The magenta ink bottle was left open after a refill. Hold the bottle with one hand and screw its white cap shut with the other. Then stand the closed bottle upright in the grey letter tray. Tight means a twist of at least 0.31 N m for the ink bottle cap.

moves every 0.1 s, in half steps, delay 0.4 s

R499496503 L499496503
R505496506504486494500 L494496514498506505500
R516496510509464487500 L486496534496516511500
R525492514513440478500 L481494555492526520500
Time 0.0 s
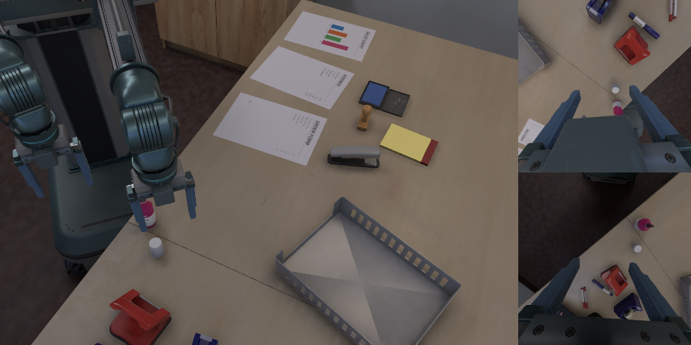C551 R412681383499600500594501533080e398618403 L466681364500600500406500467080e456618388

R533486517515422468500 L474490569488534526500
R539480519511414459500 L473486576485538528500
R539472516505414453500 L474482573482538527500
R539466511499416449500 L477478570479536524500
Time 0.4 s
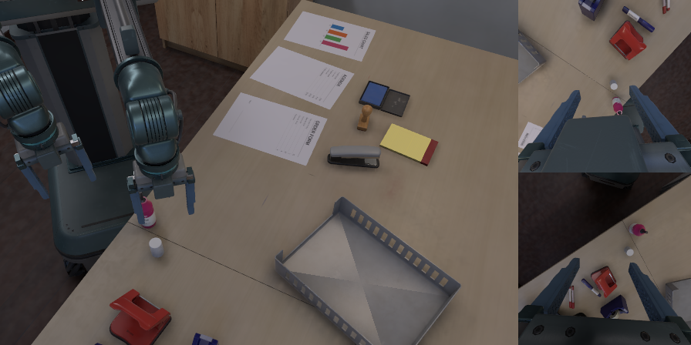C551 R415681384506600505586493550080e398618402 L464681369495600498403494474080e457618392

R539460510494418445500 L480476566476534523500
R535456507488420441500 L481472564472534521500
R534450505482424437500 L483468560470532520500
R532446502476428436500 L487466558469530518500
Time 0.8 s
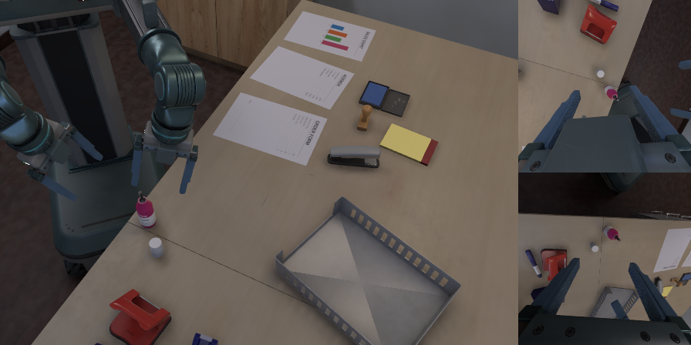C551 R423677387528593523534468589080e394619395 L459679385473596491404473504080e463619411

R530442498473432433500 L492462555465528515500
R526438494468438431500 L495460552462526514500
R521434492463442427500 L498458550461524511500
R518432491460448426500 L502456548460522509500
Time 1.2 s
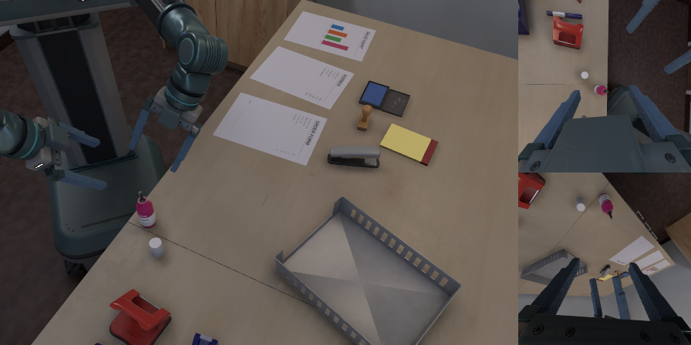C551 R431668388549579538465478591080e389619388 L455673398455587480413463534080e468619430

R516428487456452426500 L506454546456520506500
R510426484452458423500 L511452544455516505500
R506424481451464421500 L515450544454514503500
R501432484456472430500 L516456537460512500500
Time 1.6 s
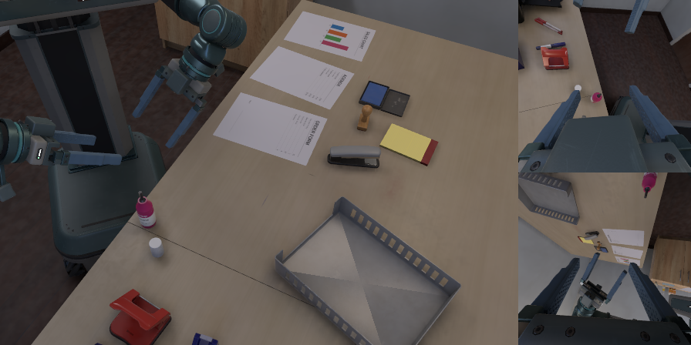C551 R437655387566558547429528564080e386619381 L455665409442574466426469560080e473619448

R498448487464480446500 L514464529468508498500
R498466492478490466500 L506476517479504499500
R499484498491496487500 L502488508
hold
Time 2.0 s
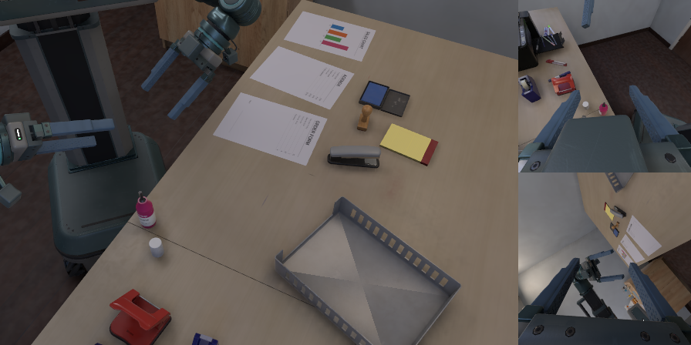C551 R439640383577535553447581524080e382618373 L457656419436559451435490575080e478618465

L498498501
hold
hold
hold
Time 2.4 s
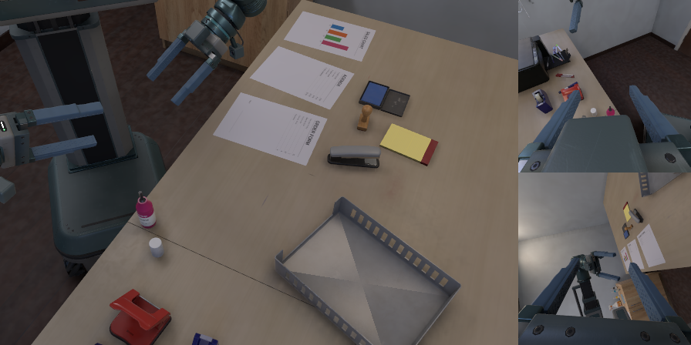C551 R439635381580526554464593508080e380618370 L459652422435553446437500577080e480618472

R497496504502500499500 L496496502
hold
L497496504
R496496502
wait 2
R499502503 L498502501
R499508503 L498508501
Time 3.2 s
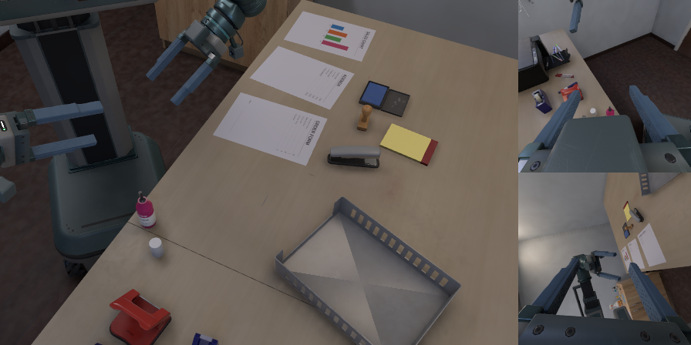C551 R439635381580526555464593509080e380618370 L459652422434553446437500577080e480618472

R499514503e500518500 L498514501e500518500
R498522501e500524500 L499520503e500524500
R498528501e500532500 L497528504e500532500
R498536501e500538500 L498536501e500538500
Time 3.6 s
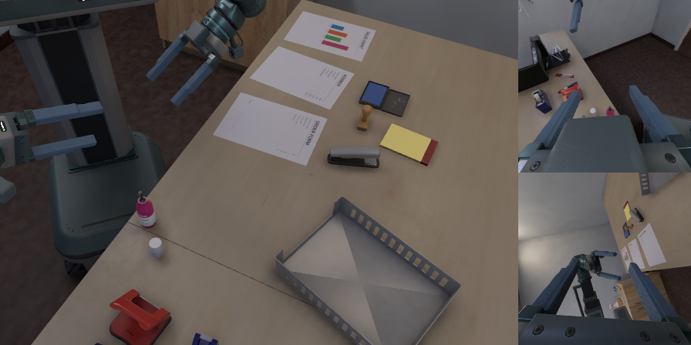C551 R439636381580526555464593509080e380619370 L459653422434553446437500577080e480619472

R499542503e500542500 L498542501e499542498
R499548503e501544502 L498548501e499544498
R498552501e501544502 L499552503e496544497
R496550502e500544500 L499550503e499544498
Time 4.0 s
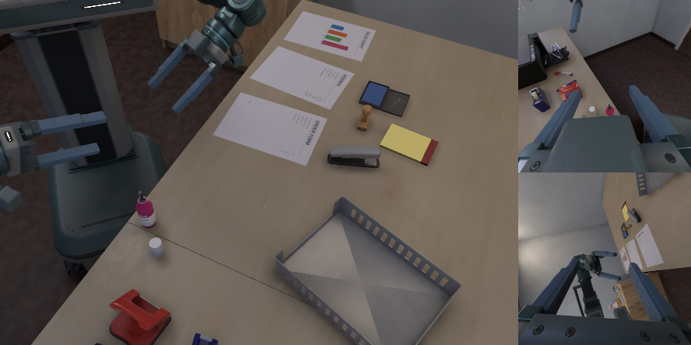C551 R439641381580526555464593509080e380624370 L459658422434553446437500577080e480624472

R496546502e500544500 L498546501e499544498
R499546503e500542500 L498546501e499542498
R499546503e500544500 L499546503e500544500
R499548503e500544500 L499548503e500544500
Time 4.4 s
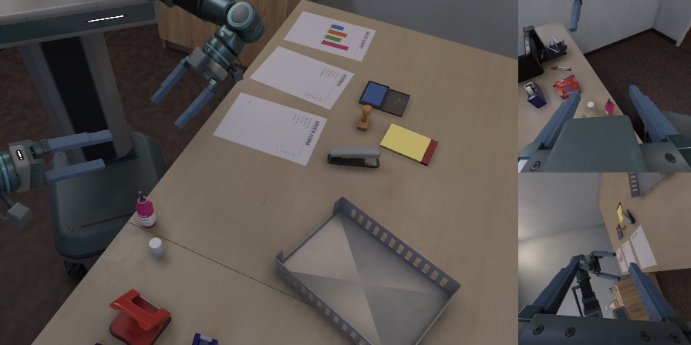C551 R439652381579527554463592508080e380634370 L459669422435554447437500577080e480634471

R498546501e500544500 L497548504e499544498
R498546501e500544500 L496546502497500504500e499544498
R498546501e500544500 L498546501e499544498
R498546501e500544500 L500546500e501544497
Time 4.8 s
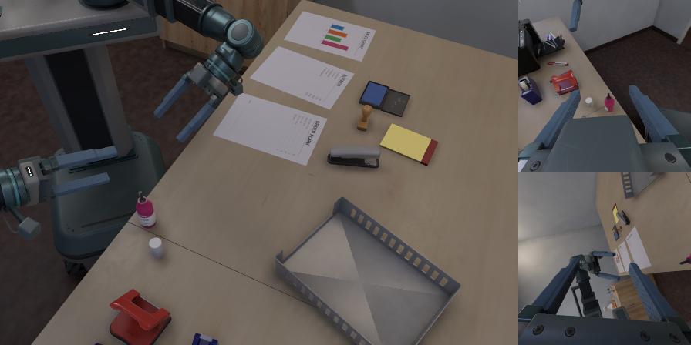C551 R439662381579527554463592508080e380644371 L459679422435554447437500577080e480644471

R498546501e500544500 L499548503e499544498
R499544503e500544500 L499544503e500544500
R499544503e500544500 L498544501e500544500
R499546503e500544500 L498546501e499544498
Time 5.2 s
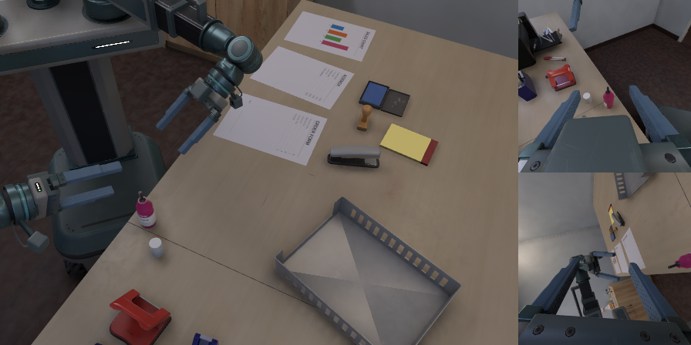C551 R439672381579527554462592508080e380654371 L459689422435554447437500577080e480654471

R498546501e500544500 L498548501e499544498
R498546501e500544500 L499548503e500544500
R498546501e500544500 L499546503e500544500
R498546501e500544500 L498546501e500544500
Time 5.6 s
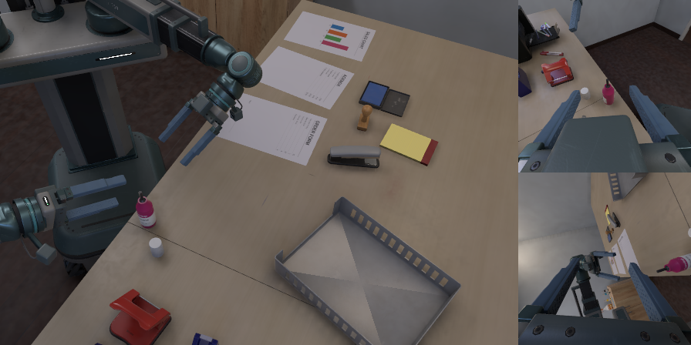C551 R439682381579527554463592508080e380664371 L459699422435554447437500577080e480664471

R498548501e500544500 L498548501e499544498
R499546503e500544500 L498546501e500544500
R499546503e501544502 L499546503e500544500
R499546503e500544500 L499548503e500544500
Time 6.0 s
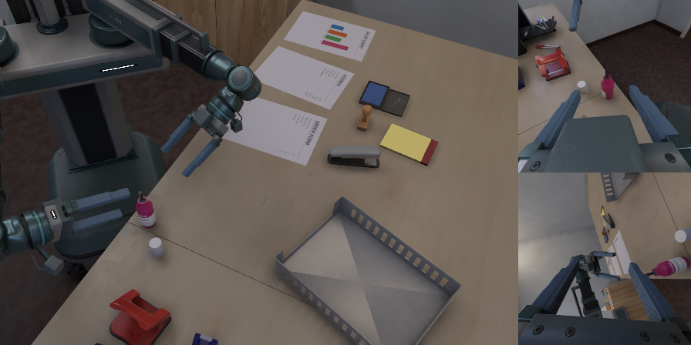C551 R439692381579527554463592508080e380674370 L459709422435554447437500577080e480674471

R498546501e500544500 L498548501e499544498
R498544501e500544500 L498544501e500544500
R498546501e500544500 L498546501e500544500
R498546501e500544500 L501548502e500544500
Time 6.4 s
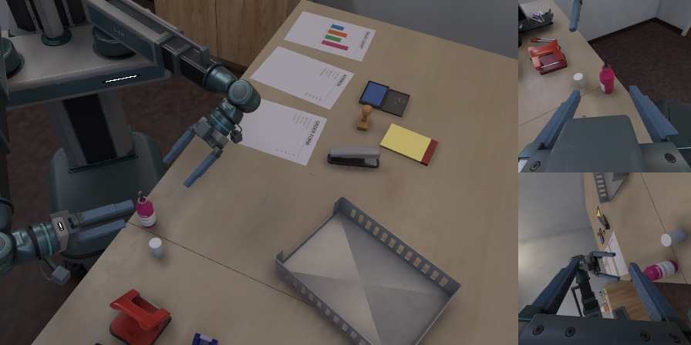C551 R439702381579527554462592508080e380684371 L459719422435554447437500577080e480684471

R498546501e500544500 L498546501e500544500
R498542501e500544500 L498544501e500544500
R499536503e498544501 L498538501e503544501
R499530503e498538501 L501530502e504538503
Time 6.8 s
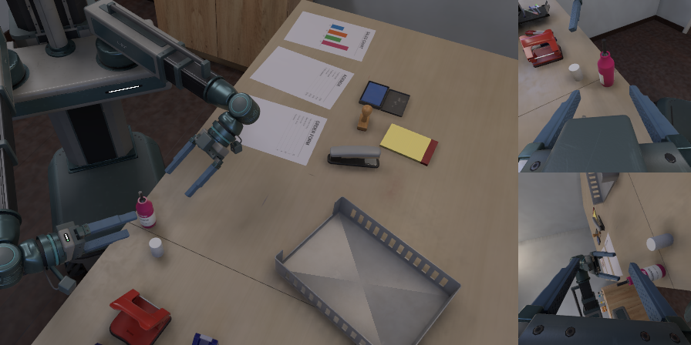C551 R439712381579527554463592508080e380694371 L459729422435554447437500577080e480694471

R498522501e500526500 L499520503e503526501
R498510501e500514500 L498510501e500514500
R498502501e500506500 L498504501e500506500
hold
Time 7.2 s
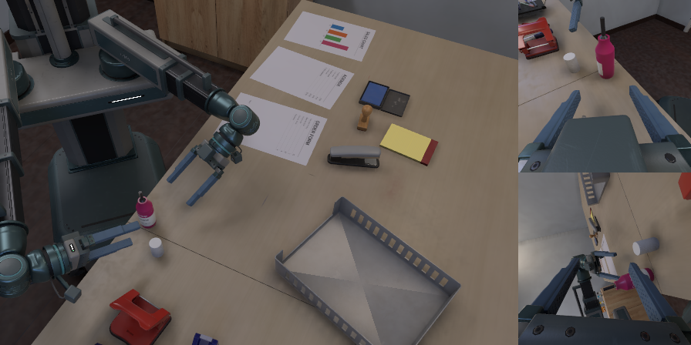C551 R439721381580526555464593509080e380704370 L459738422435553446437500577080e480704471

hold
L496496500
R499498503 L480496488500502500500
L462496474500506500500
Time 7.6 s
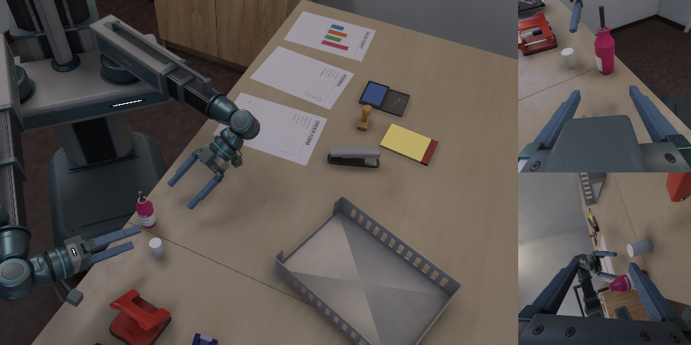C551 R439724381580525555464593509080e380708370 L459741422434553446437500577080e480708472

L447498462500508500500
L435498455500510500500
L429498453500512500500
R498496501 L431496456500514500492
L443496466500514500500
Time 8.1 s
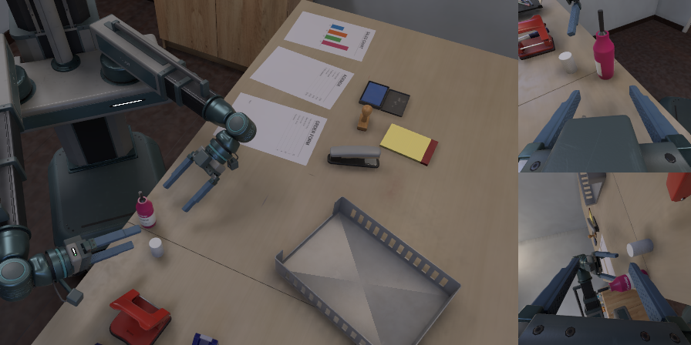C551 R439724381580526555464593509080e380708370 L455741419433553448438500579080e478708469

L459496476500512500500
L478496488499508498500
L493496499497504499492
L499496503500500500500
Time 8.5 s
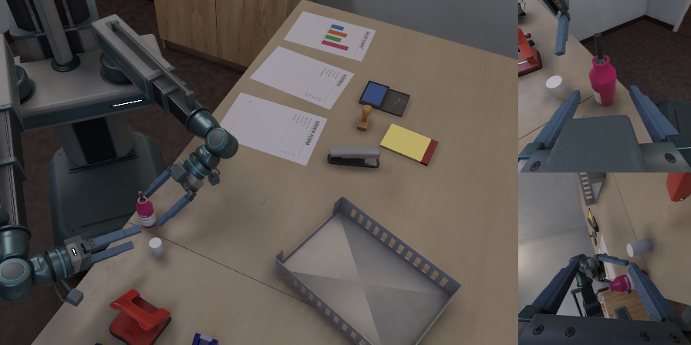C551 R439724381580526555464593509080e380708370 L440741408429553454446500584080e468708457

L499496503500500500492
L500496500500500500500
L501496502500500500492
hold
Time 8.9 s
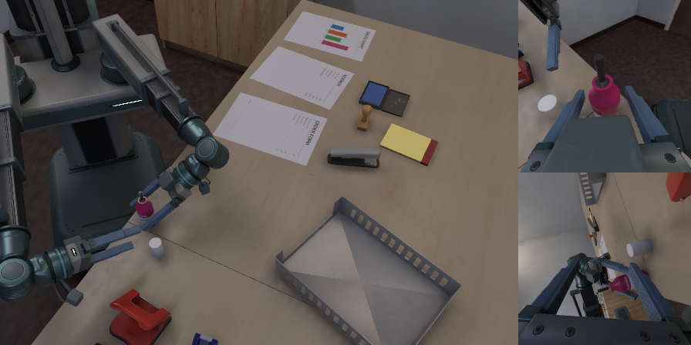C551 R439724381580525555464593509080e380708370 L435741405426553459451500587064e465708451

L498496501500500500492
hold
L498498501500500500492
hold
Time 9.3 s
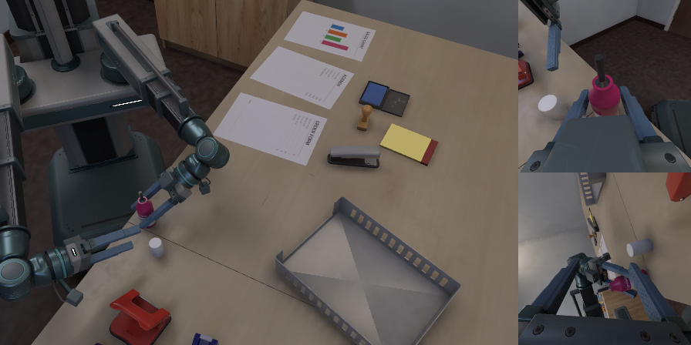C551 R439724381580525555464593509080e380708370 L435741405426553459451500587048e466708451

hold
hold
R498494501 L499494503500500500492
R498482501e500484500 L499482503e500484500
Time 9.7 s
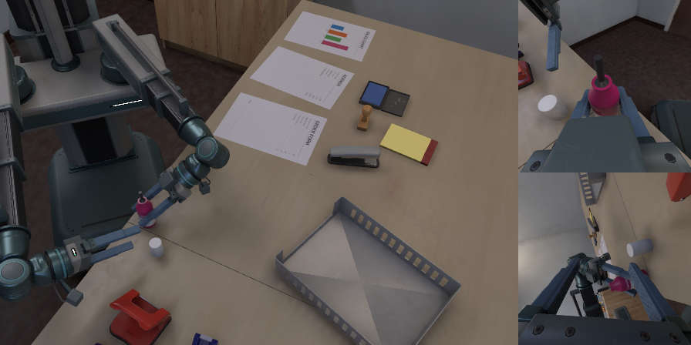C551 R439724381580525555464593509080e380708370 L435741405426553459451500587038e466708451

R499464503e500468500 L498464501e500468500
R499448503e500458500 L500450500e503458501
R499440503e499456498 L501440502e504456503
R498442501e499456498 L499440503e504456503
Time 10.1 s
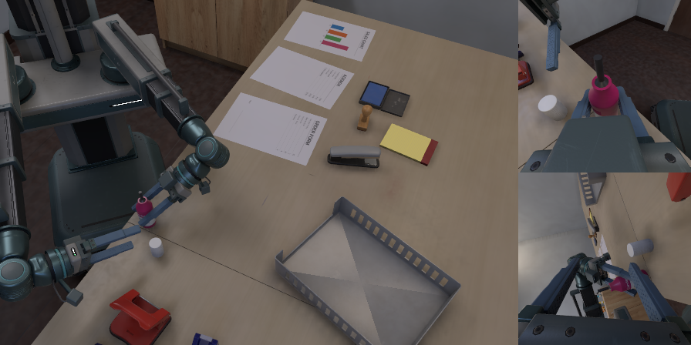C551 R439724381580525555464593509080e380708370 L435741405426553459451500587037e465708451

R498446501e499456498 L498444501e501456502
R500448500e499456498 L498448501e500456500
R500452500e500456500 L498452501e498456501
R499462503e501456502 L499462503e496456500
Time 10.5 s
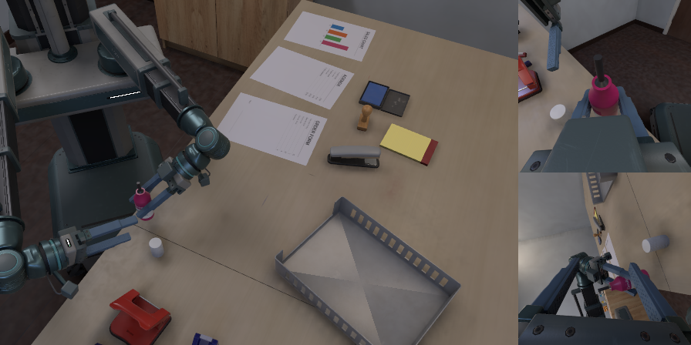C551 R439713381580524555465593510080e380699370 L435731405425552458451500587037e466699451

R499478503e501474502 L499478503e497474499
hold
hold
hold
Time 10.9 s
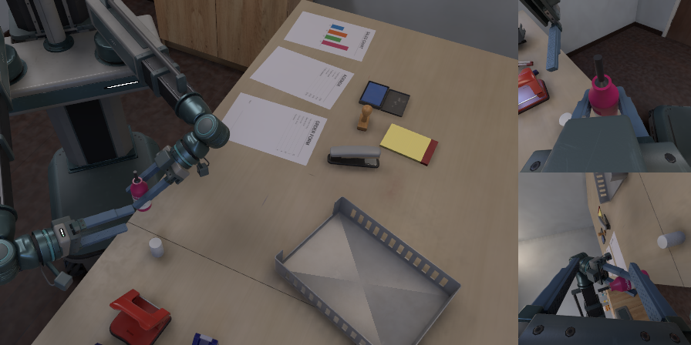C551 R439704381580525555465593510080e380689370 L435721405425552458451500587037e466689451

hold
R507520510494500510494 L511496499500498500500
R520550517487500522500 L523496497
R528574524479502533500 L536496495500496500500
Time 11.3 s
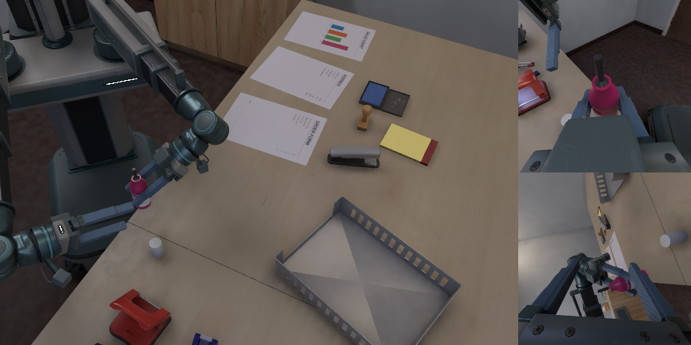C551 R439703381580526555464593509080e380686370 L435720405426553459451500587037e466686451

R531592525473502540500 L544496494500494500500
R528600524467498546500 L549496495
R521600519461496547500 L552496496499496498500
R510592511458494546500 L553496494499494498500
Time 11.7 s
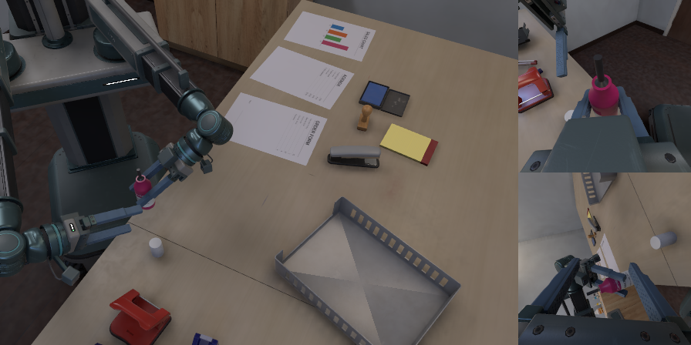C551 R441708383577534553457590505080e383686373 L437720405426553458450500587037e468686451

R503580505458492546500 L553496494500494500500
R498568501458488546500 L553496494500496500500
R496554500460486545500 L551496494500496500500
R495542498463484546500 L549496495500496500500
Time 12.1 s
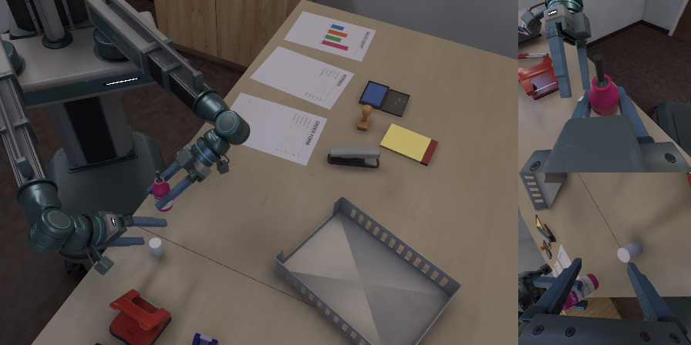C551 R448732388557572539428567482074e397686383 L449719403428553455447500585037e476686451

R495528498464482543484 L547498496500496500500
R495514498471484535500 L538496496500496500500
R495502498480488526500 L527496500
R496498500489494514500 L513496500
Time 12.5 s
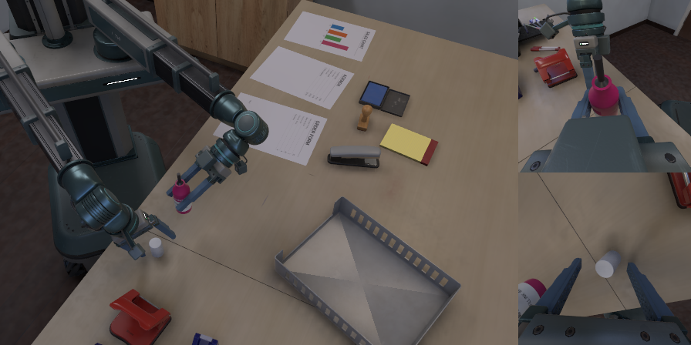C551 R447746388526595518414531459074e414686395 L461719402430553452444500583037e486686450

hold
hold
hold
hold
